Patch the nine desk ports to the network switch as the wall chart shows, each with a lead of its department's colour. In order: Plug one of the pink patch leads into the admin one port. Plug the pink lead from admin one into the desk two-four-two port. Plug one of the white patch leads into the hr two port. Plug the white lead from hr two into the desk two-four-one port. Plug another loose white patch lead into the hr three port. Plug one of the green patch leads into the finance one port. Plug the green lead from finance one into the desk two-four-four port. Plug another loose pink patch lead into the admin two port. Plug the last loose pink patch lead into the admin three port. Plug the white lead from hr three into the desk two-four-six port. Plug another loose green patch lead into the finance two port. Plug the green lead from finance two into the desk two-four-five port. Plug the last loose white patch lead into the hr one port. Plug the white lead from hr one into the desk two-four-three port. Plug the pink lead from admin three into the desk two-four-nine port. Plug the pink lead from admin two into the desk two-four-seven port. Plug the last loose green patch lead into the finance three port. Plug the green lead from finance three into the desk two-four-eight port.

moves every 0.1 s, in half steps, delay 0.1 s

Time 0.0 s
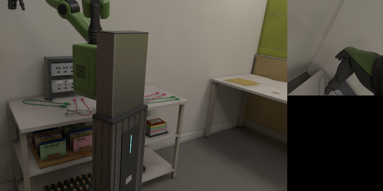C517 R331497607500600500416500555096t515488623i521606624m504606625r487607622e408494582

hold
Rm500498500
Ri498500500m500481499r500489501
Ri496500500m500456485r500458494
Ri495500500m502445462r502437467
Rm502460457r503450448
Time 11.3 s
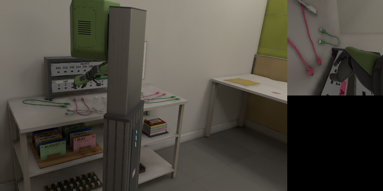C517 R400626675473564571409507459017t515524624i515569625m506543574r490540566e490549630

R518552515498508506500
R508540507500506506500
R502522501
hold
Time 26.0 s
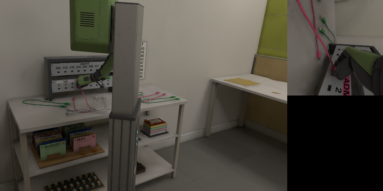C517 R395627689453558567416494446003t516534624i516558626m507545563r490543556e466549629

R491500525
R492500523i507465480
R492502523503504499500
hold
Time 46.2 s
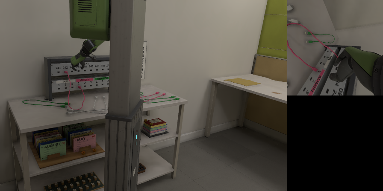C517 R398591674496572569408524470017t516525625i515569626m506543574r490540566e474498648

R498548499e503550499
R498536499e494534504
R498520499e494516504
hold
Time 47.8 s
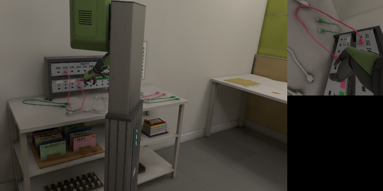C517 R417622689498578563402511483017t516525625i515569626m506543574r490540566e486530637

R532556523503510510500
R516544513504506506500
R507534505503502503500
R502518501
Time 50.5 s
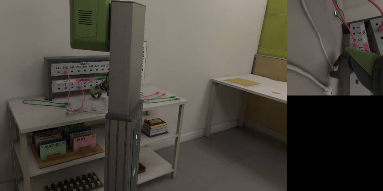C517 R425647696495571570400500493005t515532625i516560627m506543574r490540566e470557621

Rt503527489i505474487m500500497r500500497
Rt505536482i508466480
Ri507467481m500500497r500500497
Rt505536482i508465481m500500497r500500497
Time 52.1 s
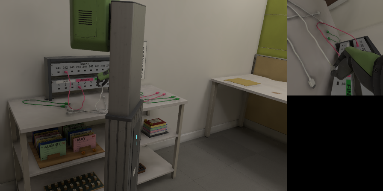C517 R435621690470583547412495452002t515534624i516558626m507545563r490542556e488528637

hold
hold
B500500504
B500500518
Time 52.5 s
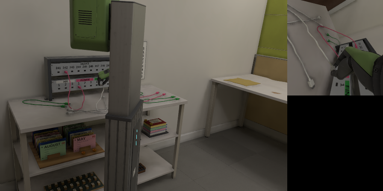C517 R435620690469583546413495451002t515534624i516558626m507545562r490542556e488527637

R499498497 B500500537
R494498498 B500500553
B500500562
B500500562
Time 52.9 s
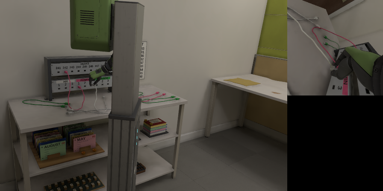C517 R416620685464583542419494441002t515534624i516558626m507545562r490542556e478527639

B500500554
R501500498500500500500 B500500539
R503500499 B500500520
R504500501
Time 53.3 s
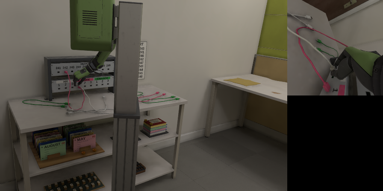C517 R392620677458583536428495430002t515534624i516558626m507545562r490542556e459527640

R506500502
hold
hold
hold
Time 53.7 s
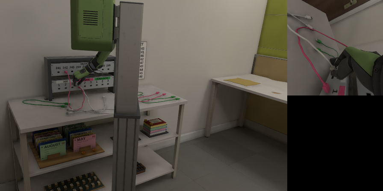C517 R393620677458583536429494430002t515534624i516558626m507545562r490542556e458527639

R483508493502504504500
R468516486505508506500
R459522482508512506500
R454522481512514504500
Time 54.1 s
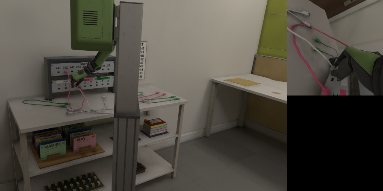C517 R389622676457581540426494433002t515534624i516558626m507545562r490542556e458530638

R459520482512514501500
R466514485510512500500
R477510488507510498500
R484506491506506499500
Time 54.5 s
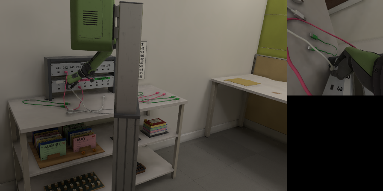C517 R380626672462577550420499441002t515534624i516558626m507545562r490542556e458535636

R489502495503504500500
hold
R500500500500500500500
hold
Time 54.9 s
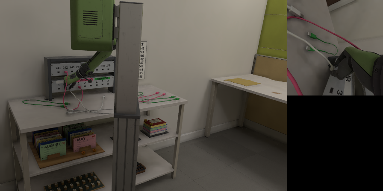C517 R379626672463577552419500442002t515534624i516558626m507545562r490542556e458536635

hold
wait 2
R498500503499502502500
R495500506
R494500508500502503500
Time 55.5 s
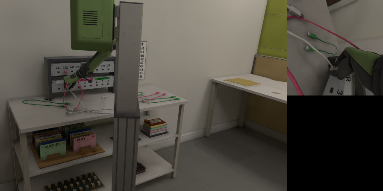C517 R379627672462577552419499442002t515534624i516558626m507545562r490542556e458537635

R494500508500502503500
R494500508500502503500
R495500506503502502500
R494500505
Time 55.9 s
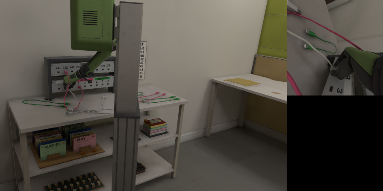C517 R378627674461576553418497443002t515534624i516558626m507545562r490542556e457538634

R495500506502502501500
R498500506502502501500
hold
hold
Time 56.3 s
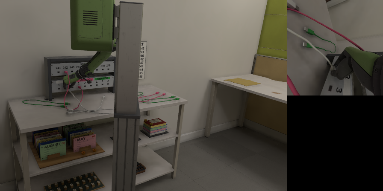C517 R377627675461574554417497444002t515534624i516558626m507545562r490542556e456539634

R497502508502502501500
R495502514503504502500
R494502515503504502500
R494502518505504504500
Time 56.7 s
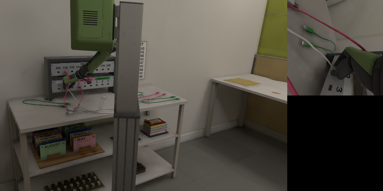C517 R376627676461574555416497445002t516535624i516558626m507545562r490542556e455540633

R493502522505504504500
R492502524503504502500
R495502521504504501500
hold
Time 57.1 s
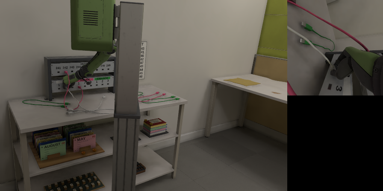C517 R375627677460572557415495447002t517535624i516559626m507545562r490542556e454543632

hold
R500502507500500497500t502527488i505471486r500501500
R501500498498498496500t500510497i501489497r500501500
R500500497497498498500t500499500i500501500r500499500
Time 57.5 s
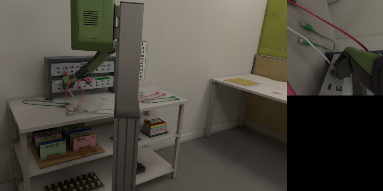C517 R375627677461572557416497446002t517534624i516559626m507545562r490543556e454542632

Rt501498500i500502500r500499500
R501500498500500500500t501498500i500503500
Rt501497500i500504500
Rt499494500i499506499m500499505r500499504
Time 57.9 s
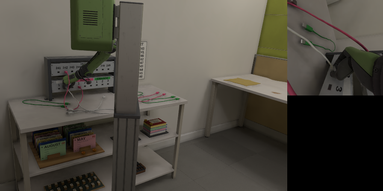C517 R375627677461573556416497446008t517531624i516563626m507545562r490542556e455541633

Rt499496500i499504499m500499504r500499505
Rm500499507r500500507
R501496498t499497500i500503500m500500504r500499506
R508486496496496495500
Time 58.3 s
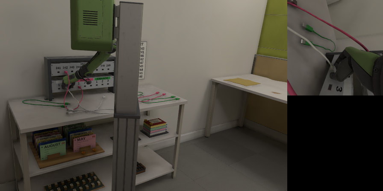C517 R375627677461573556416497446013t516527624i515567625m507543568r490541562e455541633

R519474494493492490500m500500502r500499502
R535466496488486486500m500500502r500500501
R546466499482482487500m500500502
R553472509482482491500m500500502
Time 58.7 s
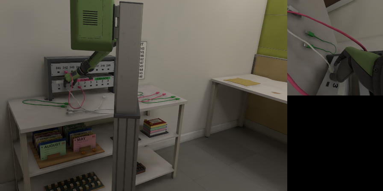C517 R381622676463579548420499440017t515524624i515569625m507543571r490540565e456532637

R555478516484484498500m499500502
R551482518488486503500m499500502
R542486514490490507500
R530492510492494507500m500500501
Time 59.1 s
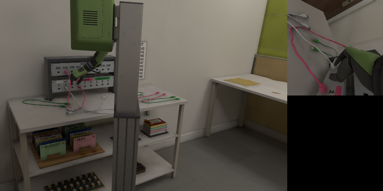C517 R392618679458584534428492431017t515524624i515569625m506543574r490540566e457526640

R522494507495496506500
hold
hold
hold
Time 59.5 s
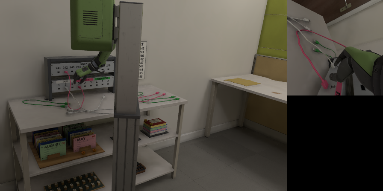C517 R395617679455584531430488430017t515524624i515570625m506543574r490540566e457528639

R500500500
B500500499
B500500492
B500500478
R503500500 B500500462
B500500448
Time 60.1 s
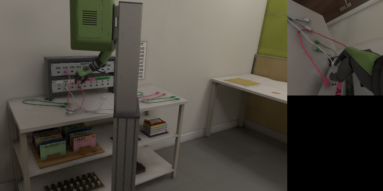C517 R399617681456584533428488432017t515524624i515570625m506543574r490540566e460528640

R504500501 B500500437
R504500500 B500500430
B500500427
B500500428
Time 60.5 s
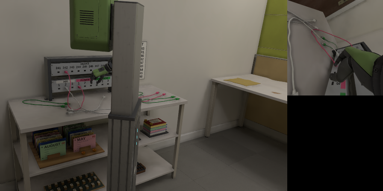C517 R428617690462584540417488445017t515524624i515570625m506543574r490540566e481528638

B500500432
B500500440
B500500451
B500500465
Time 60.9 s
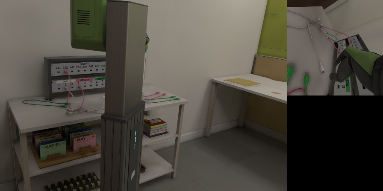C517 R463617693471584546408488463017t515524624i515570625m506543574r490540566e504528632

R496498499 B500500481
hold
R494498501
R496500499
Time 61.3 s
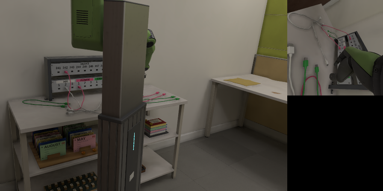C517 R474617693474584548406488469017t515524624i515570625m506543574r490540566e511528629

hold
hold
hold
R483512505506504499500
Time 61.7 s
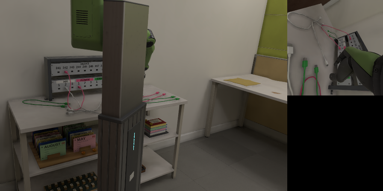C517 R473617693474584548406488469017t515524624i515570625m506543574r490540566e511528629

R466524510512510500500
R449534512516514499500
R439538514521518497500
R429538514521520495500
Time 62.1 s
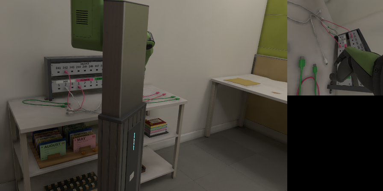C517 R467621695478580556404491474017t515524624i515570625m506543574r490540566e510532627

R419536511521522493500
R414532506519520493500
R416528502515520492500
R429526500512518492500
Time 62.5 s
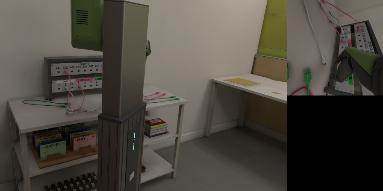C517 R449629698492570571401499490017t515524624i515570625m506543574r490540566e503546621

R445530501509514493500
R464530500506508499500
R482526501504504501500
R494516501
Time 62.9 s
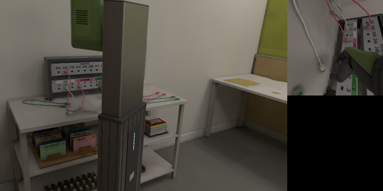C517 R440634698500566575400502499017t515524624i515570625m506543574r490540566e496554618

hold
hold
hold
R500510502500502500500
R499522504502504500500t500501500i500499500
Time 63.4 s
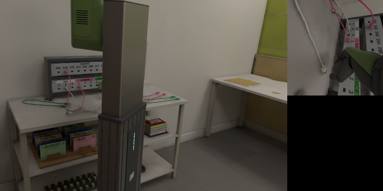C517 R439637698501565576400502499017t515524624i515570625m506543574r490540566e493556617

R497530504502504502500
R499532506502506502500
R499530506502506502500t500505499i500495499m500500499
R499524504502506500500t500501500i500498500m500501500
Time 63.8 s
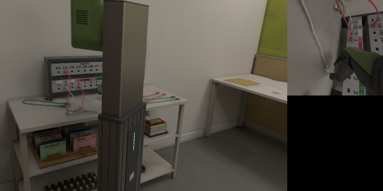C517 R439642699502565576400501502016t515525624i515569625m506543574r490540566e487560616

R500518502t500505499i500495499
R500514502t500498500i500501500m500500501
R500508500500502500500t500499500
hold
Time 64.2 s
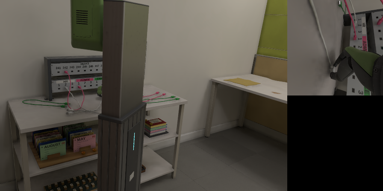C517 R439646700504564577400501505011t515529624i516565625m506544574r490540566e480562616

hold
Rt500502500i500498500
Rt500503500i500497500
hold
Rt500503500i500497500
Ri500497500
Rt500502500i500497500
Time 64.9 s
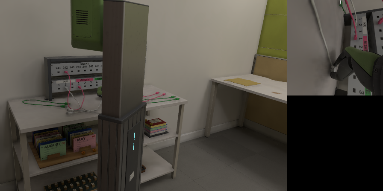C517 R439647700505564576400500506008t515530624i516564625m506543574r490540566e479562616

Rt500502500i500496500
Rt500503500i500496500
Ri500496500
Rt500505499i501494498
Rt501519493i503481492m500500497r500500498
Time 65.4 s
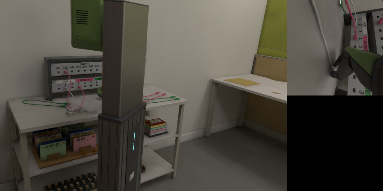C517 R439647700505564576400500506005t516532624i516560626m506543574r490540566e479562616

Rt504531486i506470485r500500497
Rt504533484i506469483m500500497r500500497
Rt504533484i506468483m500500497r500500497
R500498500i507468483m500500497r500500497
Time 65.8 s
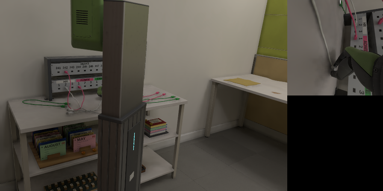C517 R439647700505564576400501506002t515534623i516558625m506543571r490540563e479562616

R502486502m500500497
R502474502498498500500m500500497r500501497
R501460496498494498500
R494450485499490496500m500500497r500501497
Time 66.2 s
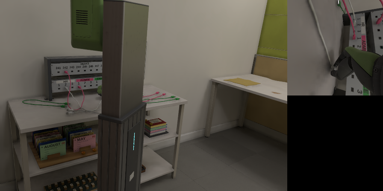C517 R439643700504565576400501505002t515535623i516559625m506544567r490541559e486560617

R481438468503478494500
R468428452508468491500m500500497r500501498
R457420440513460486500
R452416433515456484500
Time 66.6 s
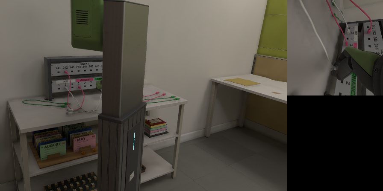C517 R435632695496563577401506491002t515535623i516559625m506544565r490542557e498553618

R448416433517454483500m500501499r500501500
R450418435517456483500
R455428442517462483500
R464440451515468484500
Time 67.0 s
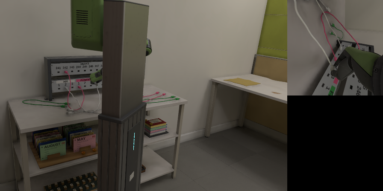C517 R424614681479555581410521462002t515535623i516559625m506545563r490543556e508538625

R472454463512474488500
R481468470510480491500
R489484484
hold
